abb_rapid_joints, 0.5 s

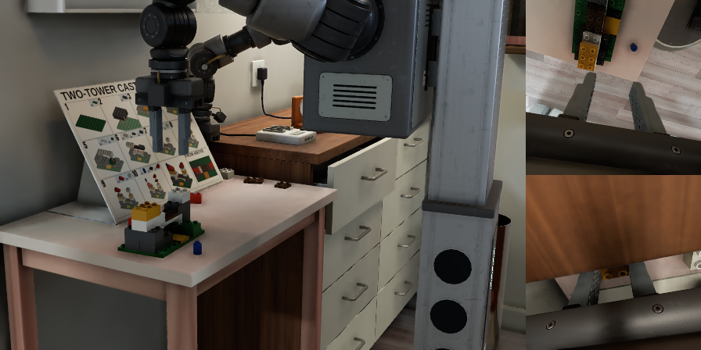R joints 90 34 -123 64 -56 19 40, 613 -381 17, 1 11 -99, -100 10 0, 31. L joints 117 27 -113 140 -66 8 108, 369 191 197, 0 0 -100, -100 2 0, 41. Torso joints 718. Base. Camera -228 1251 441, 36 -90 -24, -93 -37 1
T_ROB_R: MoveAbsJ [89.8,34.2,-122.8,63.5,-56.0,18.7,39.7], vmax, fine, tool0;
T_ROB_R: g_MoveTo 30.6;
T_ROB_L: MoveAbsJ [117.3,27.5,-112.9,139.9,-65.6,8.4,108.3], vmax, fine, tool0;
T_ROB_L: g_MoveTo 41.3;
Set_torso [717.7];
Set_base [0.0,0.0,0.0];

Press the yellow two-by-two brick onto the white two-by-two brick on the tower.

T_ROB_R: MoveAbsJ [92.3,38.4,-121.2,70.4,-57.2,16.6,41.2], vmax, fine, tool0;
T_ROB_R: g_MoveTo 0.4;
T_ROB_L: MoveAbsJ [117.3,27.3,-112.8,140.0,-65.6,8.4,108.5], vmax, fine, tool0;
Set_base [0.1,0.0,0.0];
